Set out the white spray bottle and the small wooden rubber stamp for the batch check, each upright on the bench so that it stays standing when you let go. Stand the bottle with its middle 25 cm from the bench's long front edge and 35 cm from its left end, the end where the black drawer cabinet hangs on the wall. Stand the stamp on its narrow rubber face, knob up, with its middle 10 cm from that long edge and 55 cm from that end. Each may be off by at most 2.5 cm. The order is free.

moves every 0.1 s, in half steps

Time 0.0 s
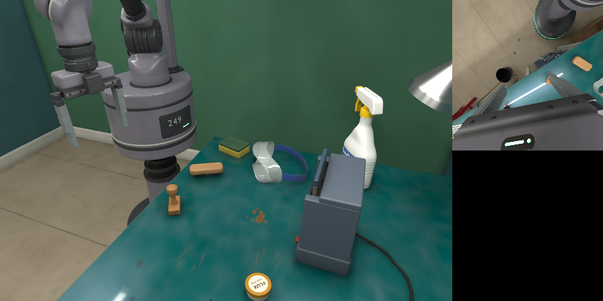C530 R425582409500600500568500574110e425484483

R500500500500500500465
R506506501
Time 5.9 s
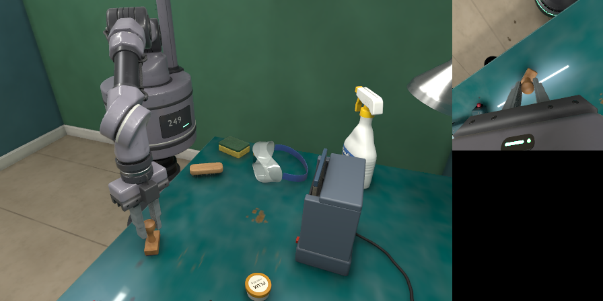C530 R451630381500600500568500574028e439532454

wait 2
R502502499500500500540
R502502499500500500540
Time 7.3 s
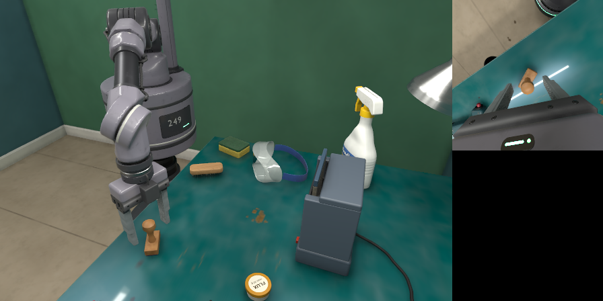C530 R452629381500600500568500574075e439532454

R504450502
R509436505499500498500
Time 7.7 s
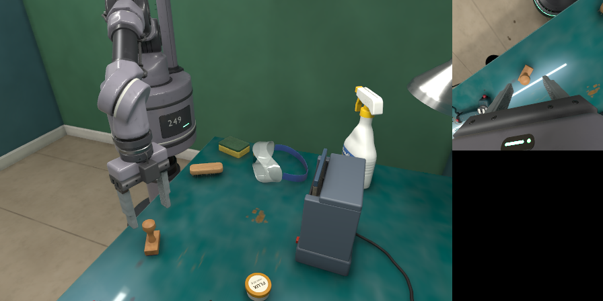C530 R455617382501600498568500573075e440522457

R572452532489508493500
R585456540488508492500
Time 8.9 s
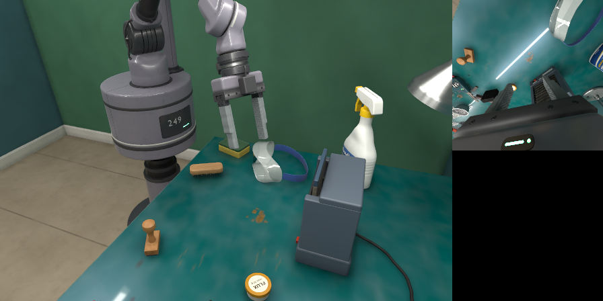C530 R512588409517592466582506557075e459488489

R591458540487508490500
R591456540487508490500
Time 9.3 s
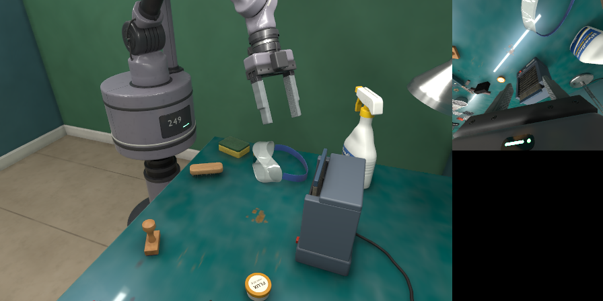C530 R532579418521587456586505551075e466485498

R591460540485510491500
R592464542484508490500
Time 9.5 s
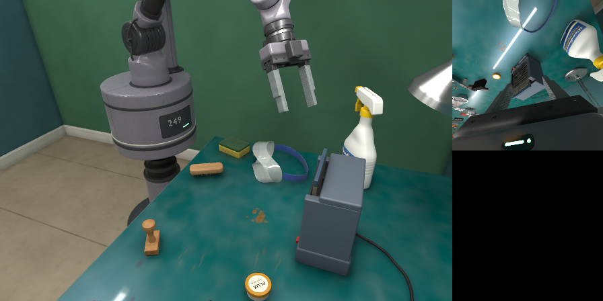C530 R542574422522584450588505547075e470486502

R593468543486508488500
R593470543486508488500
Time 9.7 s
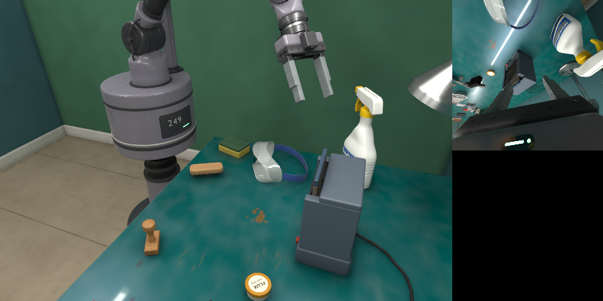C530 R552570427523580445590505544075e474487506

R595476542485508491500
R595480545485508491500
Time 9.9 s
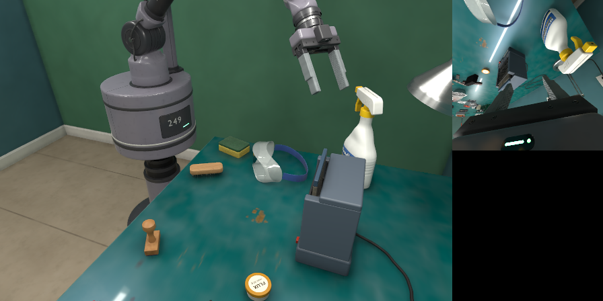C530 R563568432524576440591504541075e480490509

R596484544486508488500
R593488543486508488500
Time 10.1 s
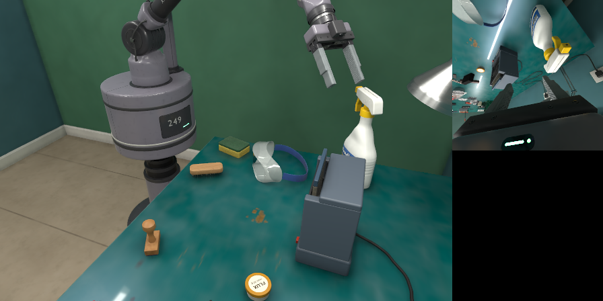C530 R573566437524572435593502537075e486495512

R585494540485506491500
R573498534487504493500
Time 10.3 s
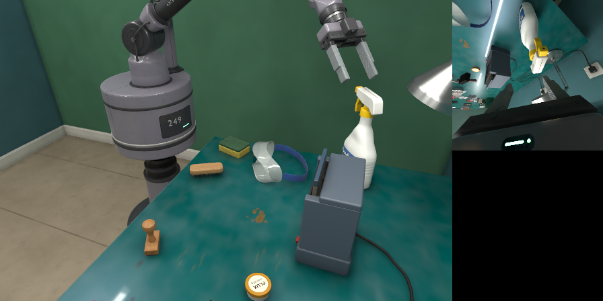C530 R583565442524568431594501534075e492502514

R551498523492504493500
R531498514496502495500
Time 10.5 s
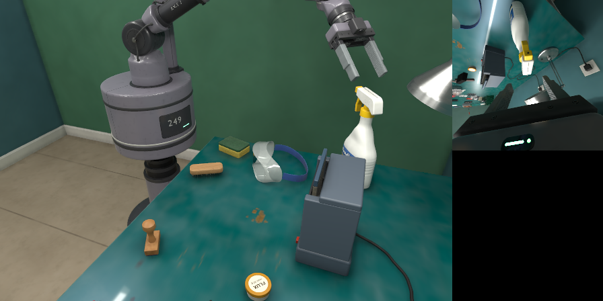C530 R589565445524565428595500532075e497507516

R514500504496500498500
hold
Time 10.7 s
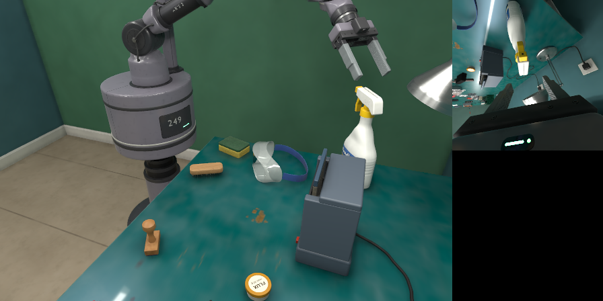C530 R590565446524564427595500532075e498509517

hold
R500500500
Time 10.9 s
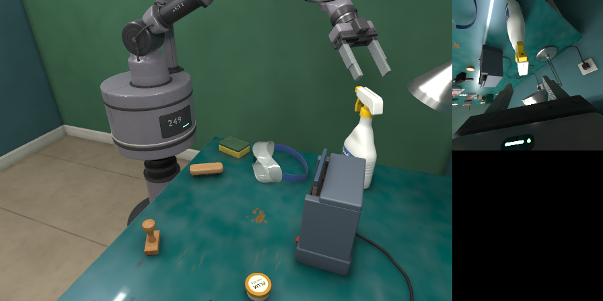C530 R590565446525564427595500532075e498509517

R500502500
R501510494
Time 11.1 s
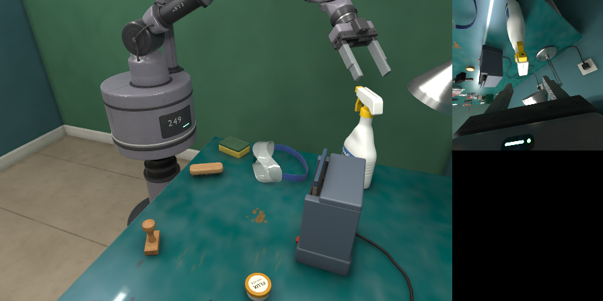C530 R591565446525564427595500532075e498509517

R500522490
R500540484502502499500
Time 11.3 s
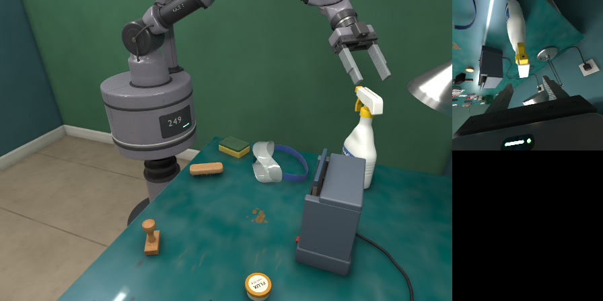C530 R590568444525564427595500532075e498510516

R501554479
R501556476500502500500
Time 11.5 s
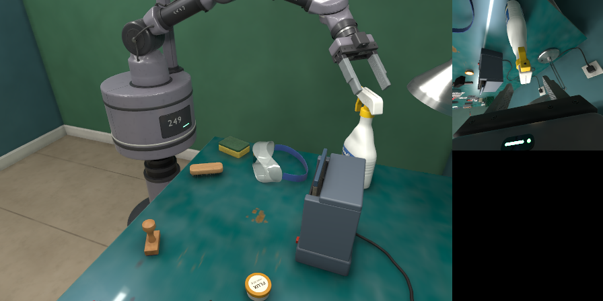C530 R591575442524564427595500531075e499513515

R501552479500502500460
R502538486500502500460
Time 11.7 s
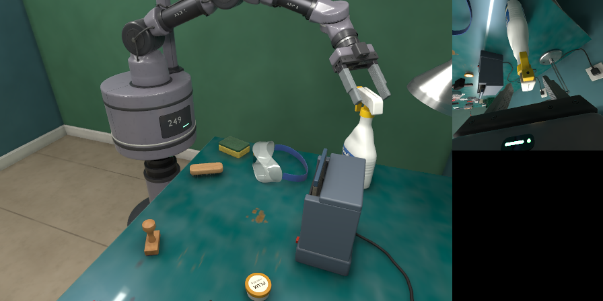C530 R591580439523564427595500530075e501517513

R501522492500500500460
hold
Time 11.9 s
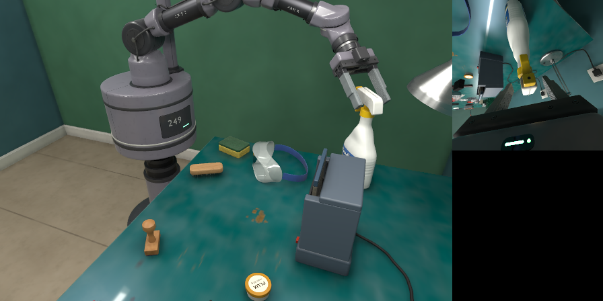C530 R591582439523564427595500530063e501518513

R500502500500500500460
R500500500500500500460
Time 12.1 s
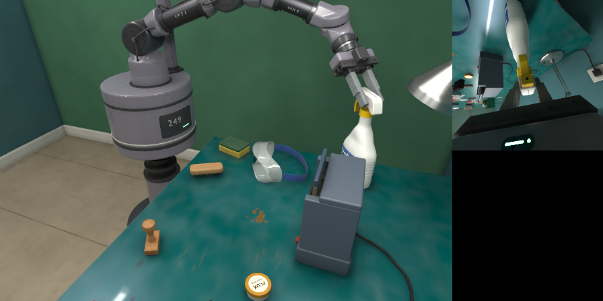C530 R591582439523564427595500530031e501519512

R500502500500500500465
hold
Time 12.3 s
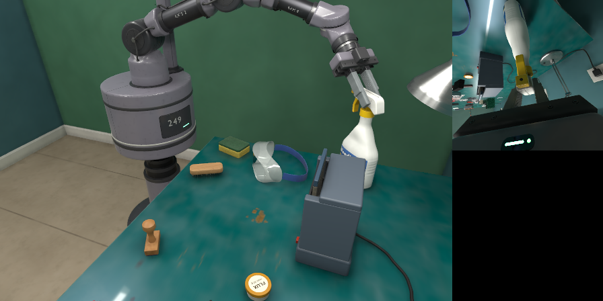C530 R591582439523564427595500530027e501518512

hold
R497494500
R493484498
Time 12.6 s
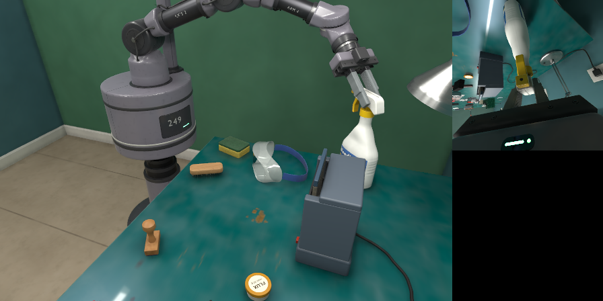C530 R591582439523564427595499530027e501518512

R483462495
R478440492
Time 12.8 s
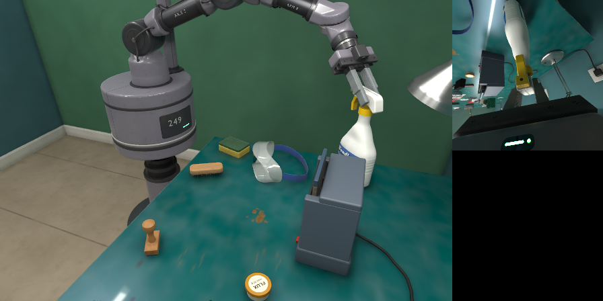C530 R589579438523565427595500530027e500515512

R468422489
R459414487
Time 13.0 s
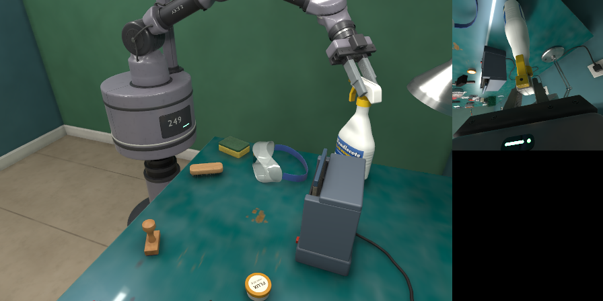C530 R586571437523565428595501530027e497509512

R443418486499502498500
R428430483499504498500
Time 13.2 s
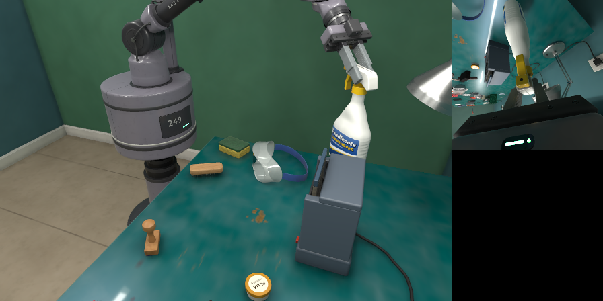C530 R580562435523565427595500530027e491501512

R413448480499508498500
R403466480499508498500
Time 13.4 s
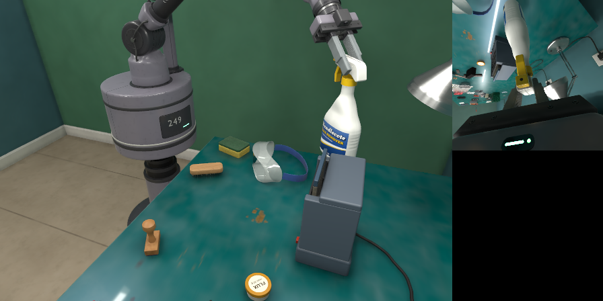C530 R571557433522564427596500528027e484493513

R395480481500508500500
R396488478501510502500
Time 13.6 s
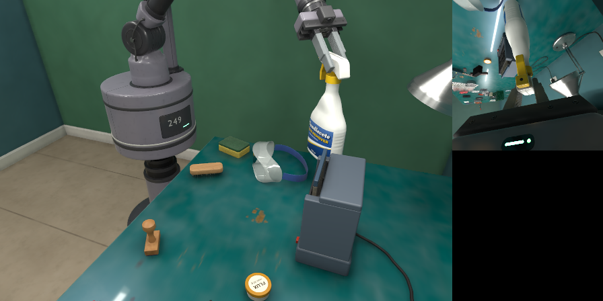C530 R560555431520564426597499526027e477486513

R396492473501510502500
R399496466500510500500
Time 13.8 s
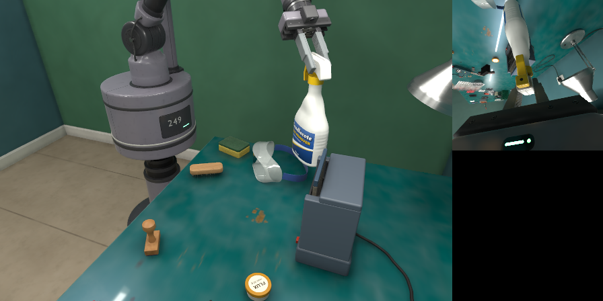C530 R549555428518564426597500523027e471482513

R399498463500510500500
R401500459501510502500
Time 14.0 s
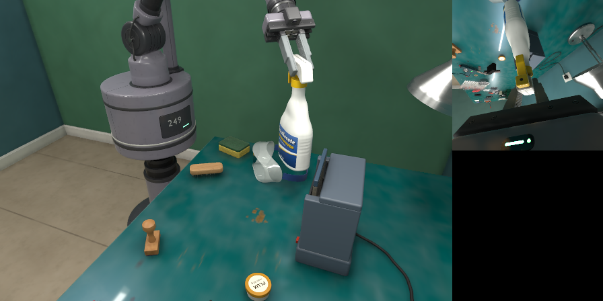C530 R538555423516564425598499520027e465478513

R405502455501510502500
R408506455498510501500
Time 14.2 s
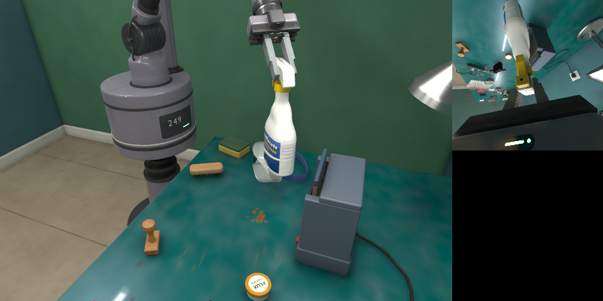C530 R527555418513565425599499516027e460476512

R415520460498508501500
R423532464501508502500
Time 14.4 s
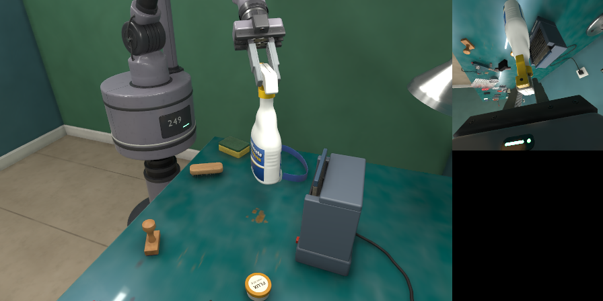C530 R518557413512563423599499514027e457475511

R439548472504508502500
R455558479
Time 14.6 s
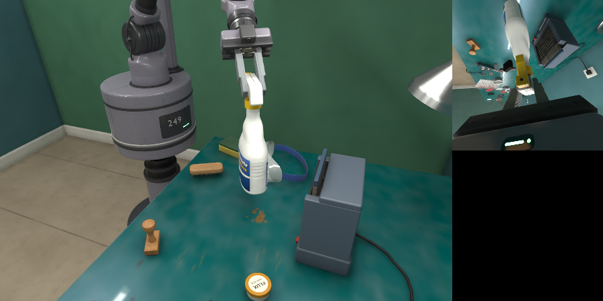C530 R511563410509564424599499511027e456476508

R473560488
R482558497
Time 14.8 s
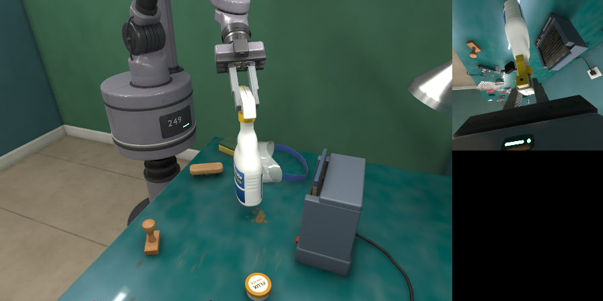C530 R508569408509564423599499511027e457478505

R493542501502502503500
R497524502
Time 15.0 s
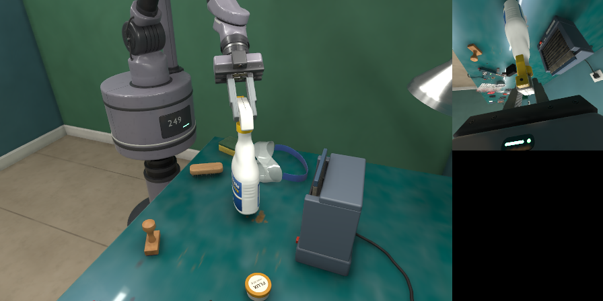C530 R507575407508564424599500510027e459479503

R498508504
hold
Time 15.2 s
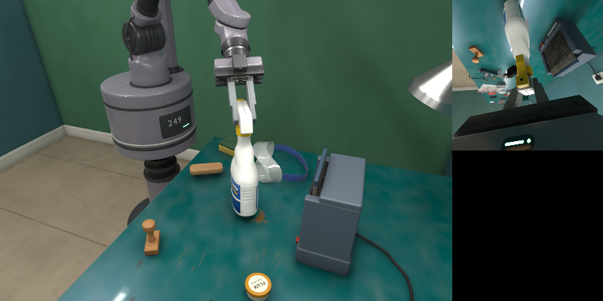C530 R507576408508564424600500510027e460480503

R500498503
hold
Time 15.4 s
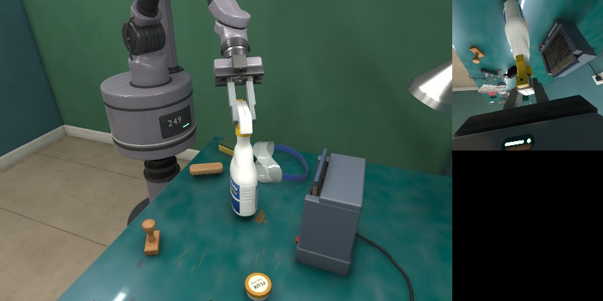C530 R507576408507565424600500510027e460480503

R501496502499500498500
hold
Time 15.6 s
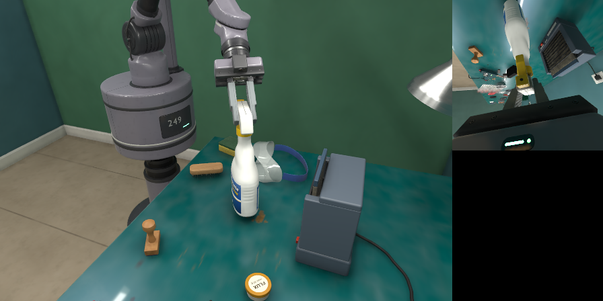C530 R507576408508565424600500510027e460480503

R498498501
R498506501
